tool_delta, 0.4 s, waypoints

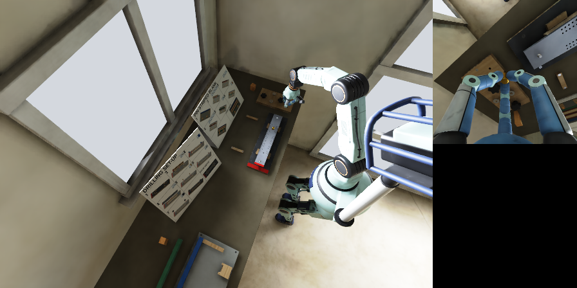R 413 1127 883, 1 100 0, -100 1 2, 9, tips 0 -12 146, 11 6 146, -11 6 146. Base. Camera 1238, -3 88 47, 100 3 0

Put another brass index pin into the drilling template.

R627568500500501477491t500509495i489494494m512493493 B500500500
